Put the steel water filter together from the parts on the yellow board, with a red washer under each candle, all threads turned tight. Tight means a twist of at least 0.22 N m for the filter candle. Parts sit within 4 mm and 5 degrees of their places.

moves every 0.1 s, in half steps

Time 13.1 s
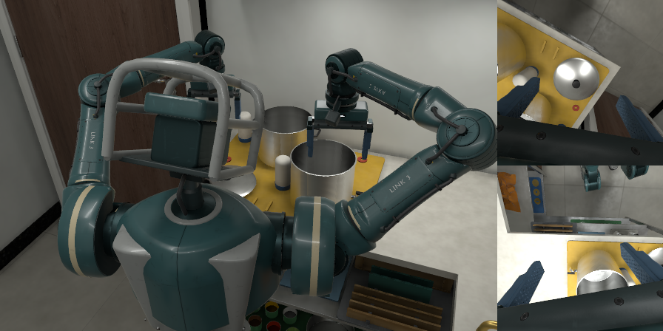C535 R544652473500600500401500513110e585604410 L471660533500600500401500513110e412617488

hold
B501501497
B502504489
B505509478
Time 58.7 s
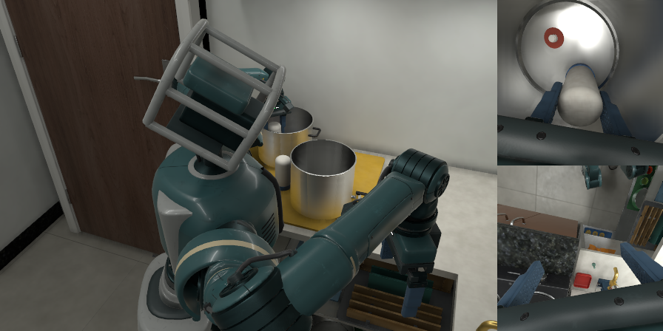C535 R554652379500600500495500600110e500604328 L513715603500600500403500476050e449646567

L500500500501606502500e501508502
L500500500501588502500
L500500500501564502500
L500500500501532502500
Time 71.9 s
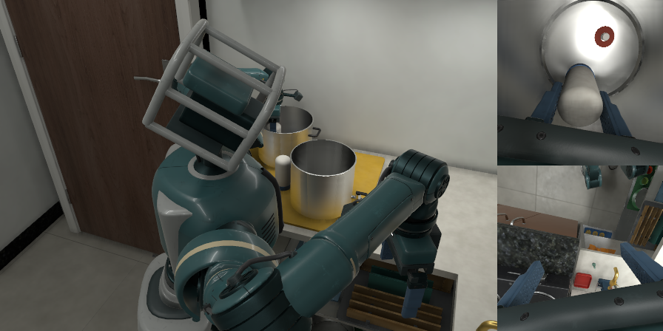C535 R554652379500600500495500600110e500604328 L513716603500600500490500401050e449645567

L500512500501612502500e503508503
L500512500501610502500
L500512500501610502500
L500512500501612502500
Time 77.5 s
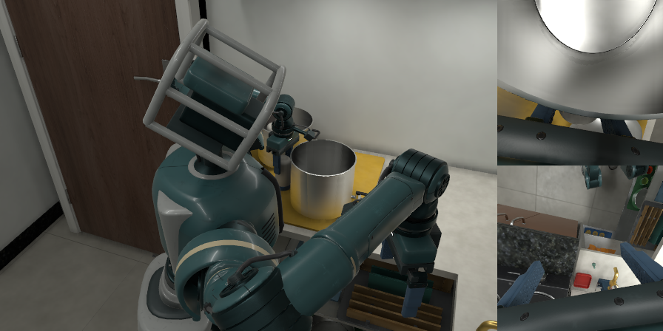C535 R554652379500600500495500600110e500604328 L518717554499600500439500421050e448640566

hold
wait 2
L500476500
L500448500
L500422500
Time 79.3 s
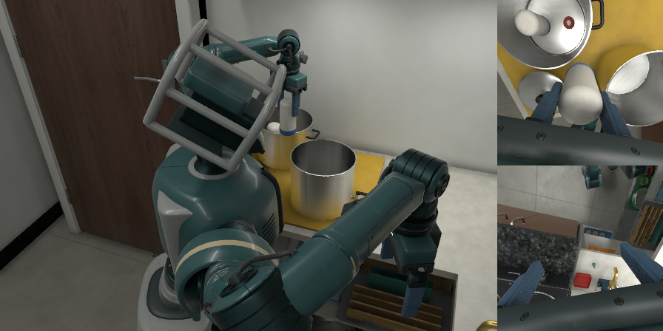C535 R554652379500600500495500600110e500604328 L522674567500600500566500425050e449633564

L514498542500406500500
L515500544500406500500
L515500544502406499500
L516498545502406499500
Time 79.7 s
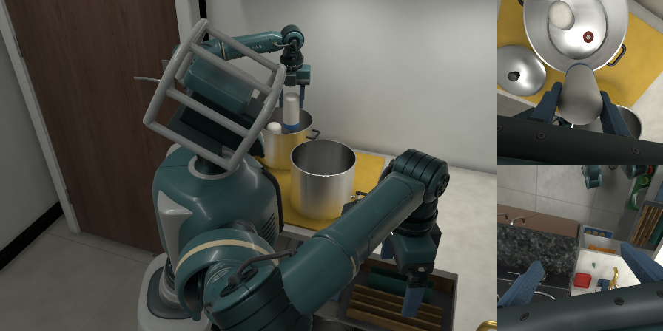C535 R554652379500600500495500600110e500604328 L526674577500600500600500494050e452628564

L516498547500404500500
L518500551500406500500e528492506
L517500554503412501500e529496508
L516500552503428501500
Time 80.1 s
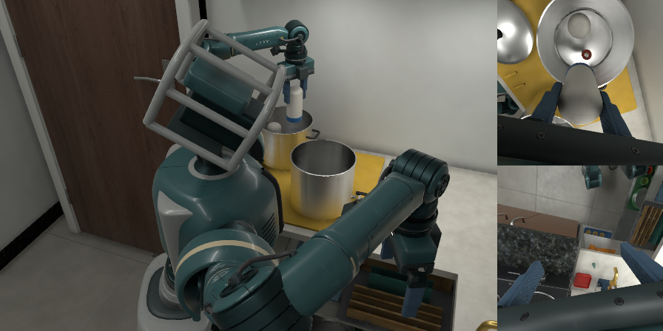C535 R554652379500600500495500600110e500604328 L530674589499600501582500557050e458626565

L515498544500446500500
L508500525500470500500
hold
hold
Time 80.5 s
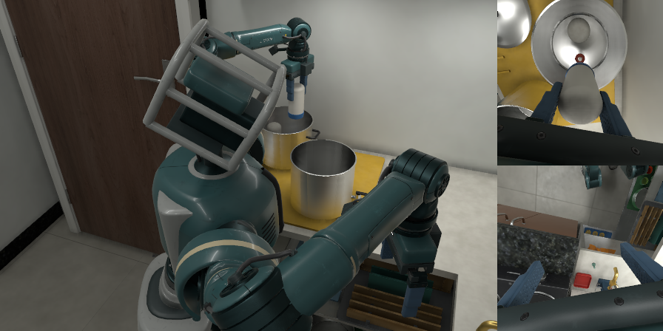C535 R554652379500600500495500600110e500604328 L531674593499600500570500572050e462625566

hold
L499520498
L499546498
L500574500
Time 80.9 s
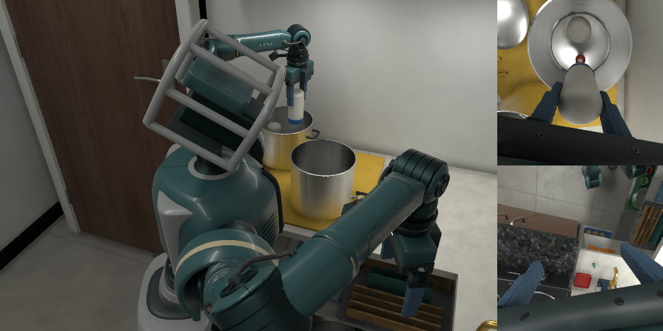C535 R554652379500600500495500600110e500604328 L531681593499600501570500572050e461626566

L500592500
L499602498
L499598498
L497580499
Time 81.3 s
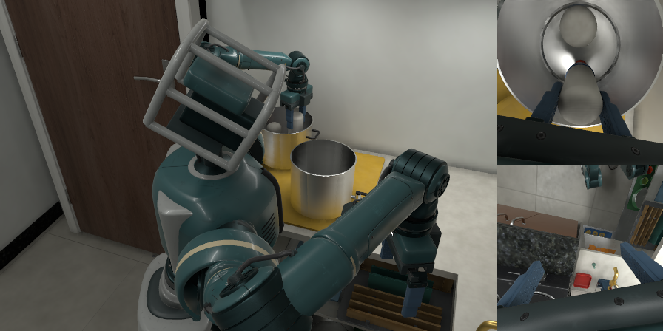C535 R554652379500600500495500600110e500604328 L531702593499600500570500572050e462630568

L498556501
L500530500
hold
hold
hold
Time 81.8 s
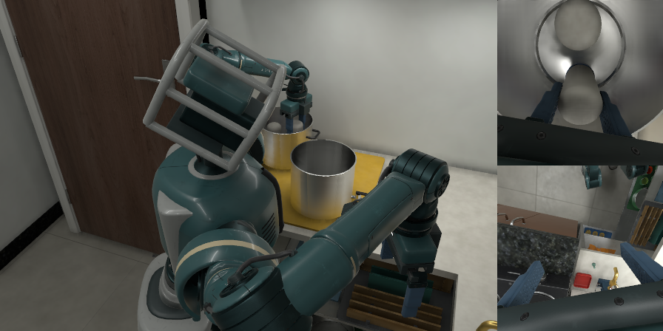C535 R554652379500600500495500600110e500604328 L531708593499600500570500572050e464631569

hold
L500508500
L503516501
L503522501
L500520500
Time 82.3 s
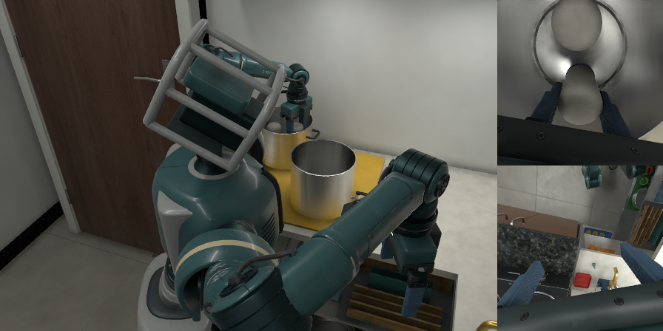C535 R554652379500600500495500600110e500604328 L531711593499600500570500572050e465632569

L500520500
L500518500
L500510500
L500504500500500500500
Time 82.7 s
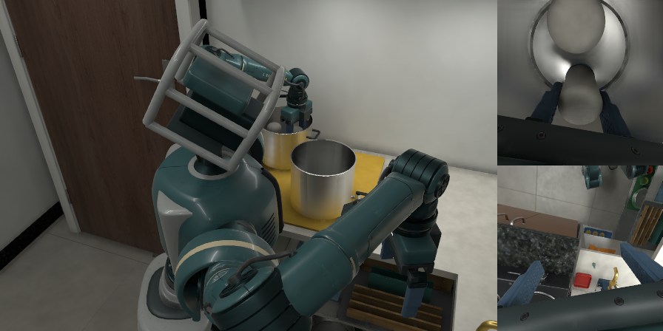C535 R554652379500600500495500600110e500604328 L531714593500600500570500572050e465633570

hold
hold
L500506500500530500500e494510502
L500506500500562500500
L500504500500586500500
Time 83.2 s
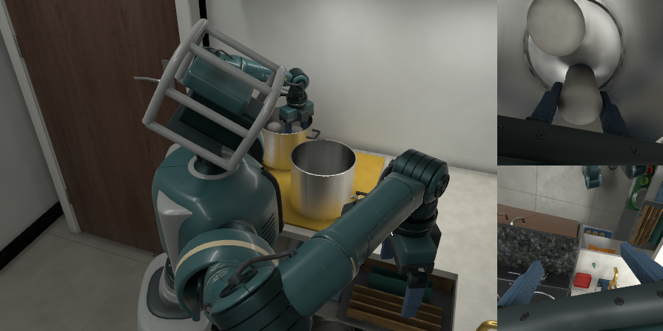C535 R554652379500600500495500600110e500603328 L531714593500600501587500548050e465635570

L500504500500600500500
L500504500500606500500
L500504500500608500500
L500504500500608500500
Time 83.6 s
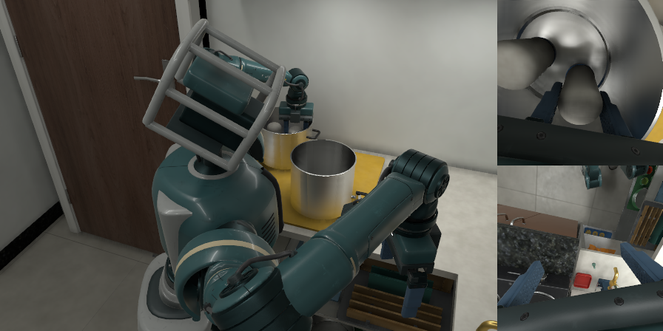C535 R554652379500600500495500600110e500604328 L531714593500600501596500473050e464635570

L500504500500608500500e497514503
L500504500500606500500
L502504499500606500500
L502504499501608502500
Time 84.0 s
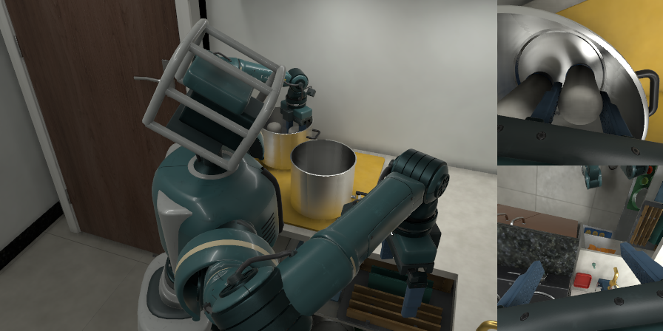C535 R554652379500600500495500600110e500603328 L531714593500600500550500413050e463637571

L502504499501608502500
L502504499501608502500
L502504499501608502500
L502504499501608502500e499512503
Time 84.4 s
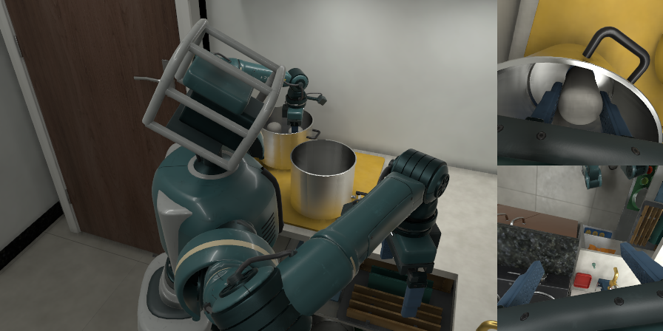C535 R554652379500600500495500600110e500603328 L531714593500600500473500404050e463638571

L502504499500606500500
L501504497500606500500
L501504497500608500500
L501502497500608500500
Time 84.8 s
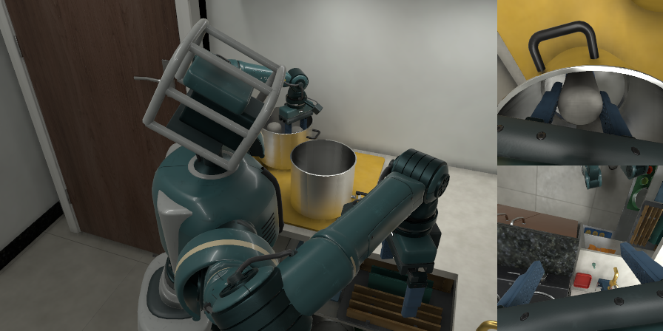C535 R554652379500600500495500600110e500603327 L531714593500600500413500451050e463639571

L501502497500606500500
L501502497500608500500e496512501
L501502497500608500500
L501502497501606502500
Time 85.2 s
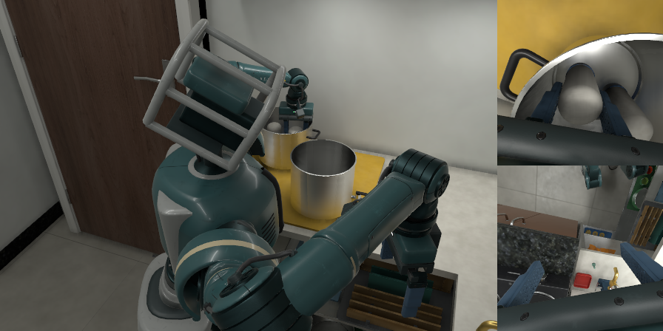C535 R554652379500600500495500600110e500604328 L531714593500600500404500526050e462641571

L501502497501604502500
L499502498500586500500
L499502498500562500500
L499502498500534500500
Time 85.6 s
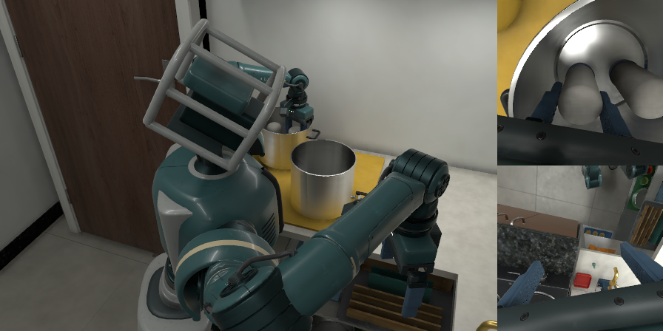C535 R554652379500600500495500600110e500604328 L531714593500600500432500574050e462641571

hold
hold
L499504498500500500511
hold
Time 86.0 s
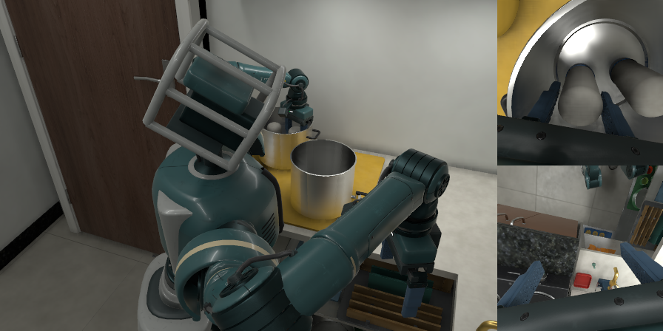C535 R554652379500600500495500600110e500604328 L531714593500600500434500575055e462641571

hold
hold
L500498500502496499500
L500498500500470500500
L500500500500440500500
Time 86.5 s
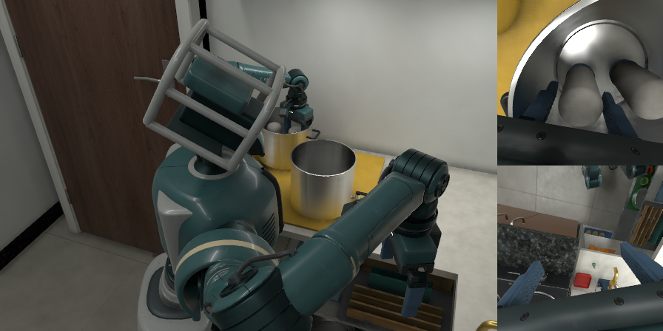C535 R554652379500600500495500600110e500604328 L531714593500600501428500569061e462641571

L500502500500414500500
L500500500500402500500e500500500
L500498500500396500500
L502500499500394500500
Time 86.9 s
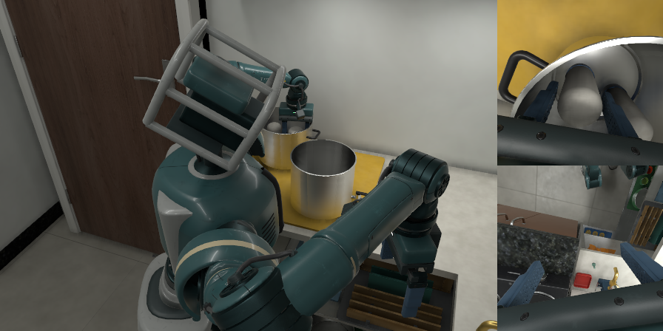C535 R554652379500600500495500600110e500604328 L531715593500600501400500507061e462640571

L500500500500394500500
L500500500500394500500
L500500500502394499500e497498499
L500500500501396497500
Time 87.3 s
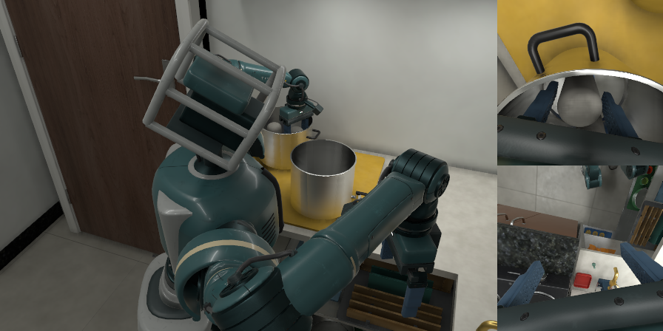C535 R554652379500600500495500600110e500604328 L531715593499600501425500434061e463639571

L500500500499394498500
L500500500500394500500
L500500500500394500500
L500500500500394500500e500498500
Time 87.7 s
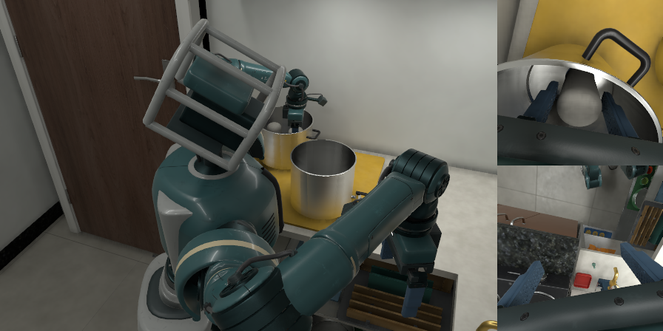C535 R554652379500600500495500600110e500604328 L531715593500600501493501400061e463638571

L500500500500394500500
L500500500500394500500
L500500500500394500500
L500500500500396500500
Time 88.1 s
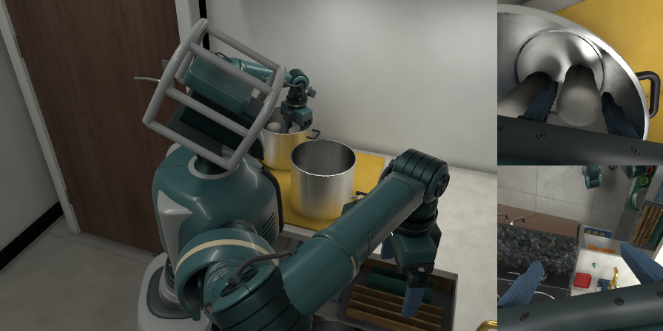C535 R554652379500600500495500600110e500603327 L531715593500600500566500425061e464637571

L500500500502394499500e499496498
L501500502502394499500
L500500500500396500500
L500500500499394498500
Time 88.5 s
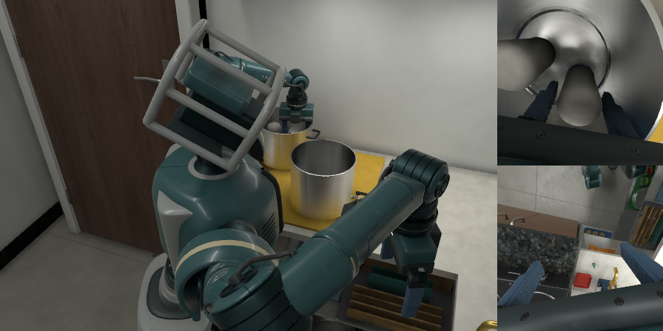C535 R554652379500600500495500600110e500604328 L531715593500600501600500493061e464636570

L500500500499394498500
L500500500500398500500e502496499
L500500500500416500500
L500500500500440500500
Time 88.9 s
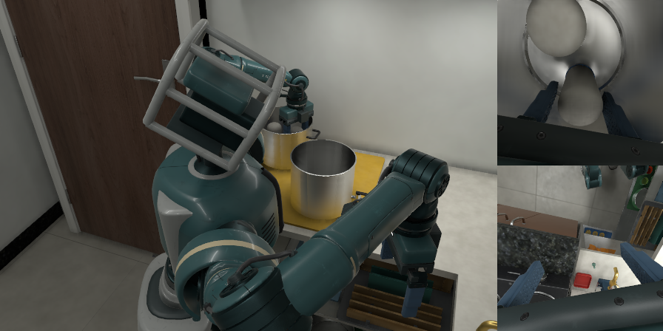C535 R554652379500600500495500600110e500604328 L531715593500600501579500561061e465634570

L500500500500468500500
L500500500500488500500
hold
L500500500500500500478
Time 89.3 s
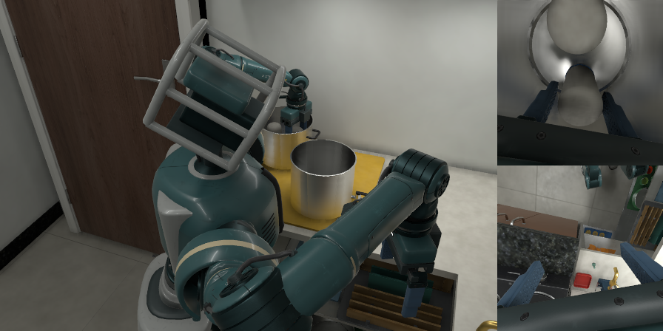C535 R554652379500600500495500600110e500604328 L531715593500600501569499572061e465634570

hold
hold
hold
L500500500500504500500
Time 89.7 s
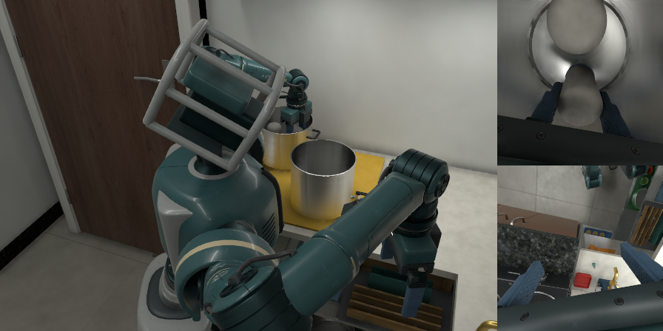C535 R554652379500600500495500600110e500604328 L531715593500600501569499572050e465634570

L500502500500516500500
L500502500500534500500
L500504500500566500500
L500504500500594500500
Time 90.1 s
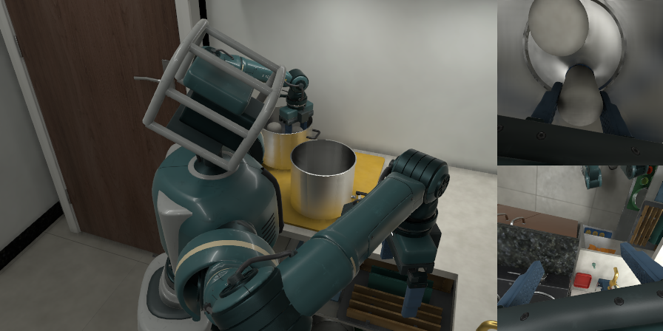C535 R554652379500600500495500600110e500604328 L531715593500600501586499551050e465634570

L500502500501608502500
L500502500501610502500e497514503
L500502500501608502500
L500502500501610502500
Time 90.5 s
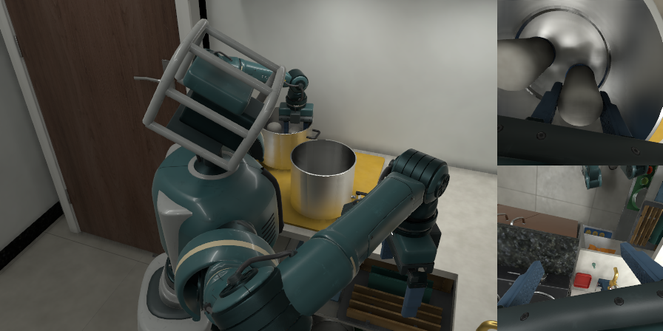C535 R554652379500600500495500600110e500604328 L531715593500600501597500474050e464636570

L500502500501610502500
L500502500501610502500
L500502500501608502500
L500502500501610502500e499512503
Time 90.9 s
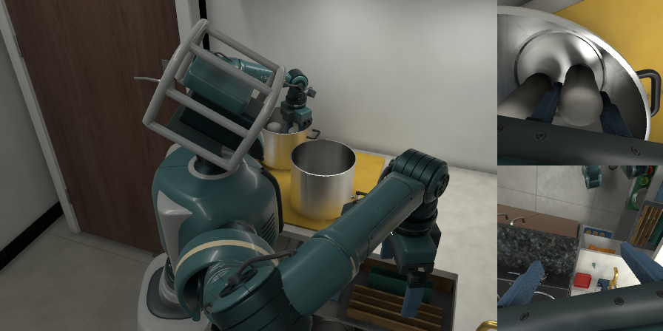C535 R554652379500600500495500600110e500604328 L531715593500600500547500412050e463637571

L502502499501608502500
L502502499503610501500
L502502499503610501500
L502502499503608501500
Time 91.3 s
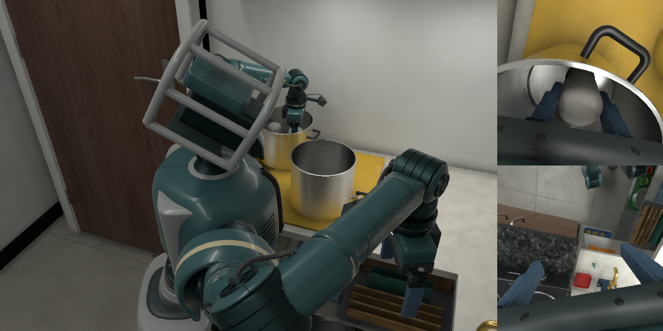C535 R554652379500600500495500600110e500604328 L531715593500600500469500405050e463639571

L500502500503608501500
L500502500502608499500e496510501
L500502500502610499500
L502500499502608499500
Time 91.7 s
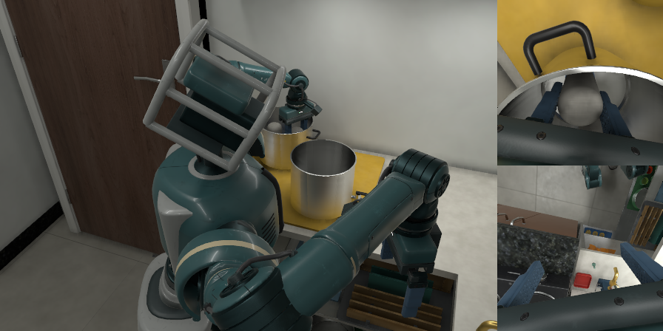C535 R554652379500600500495500600110e500604328 L531715593500600500410500457050e463640571

L500500500502608499500
L500500500500608500500
L500500500500610500500
L500500500500606500500
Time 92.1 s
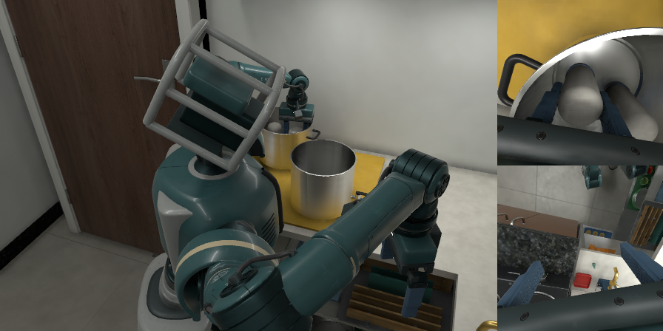C535 R554652379500600500495500600110e500604328 L531715593500600500406500535050e463641571

L500500500500586500500
L500500500500562500500
L500500500500534500500
hold
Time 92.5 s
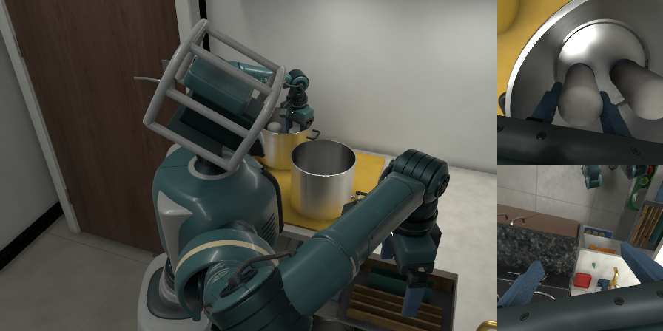C535 R554652379500600500495500600110e500604328 L531715593500600500433500575050e463641571

L500500500500502500500
hold
L498500501500500500511
hold
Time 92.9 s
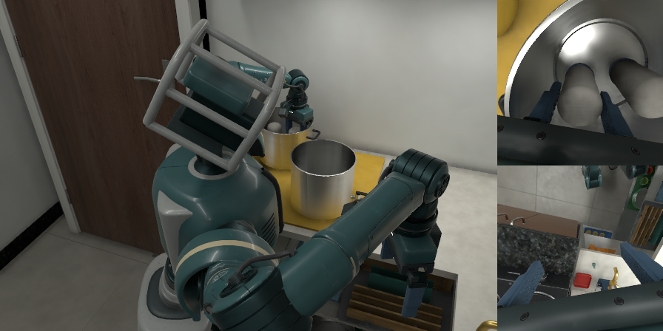C535 R554652379500600500495500600110e500604328 L531715593500600500434500575053e462641571

L500500500
hold
L500500500500494500500e498506501
L500500500500470500500e498506501
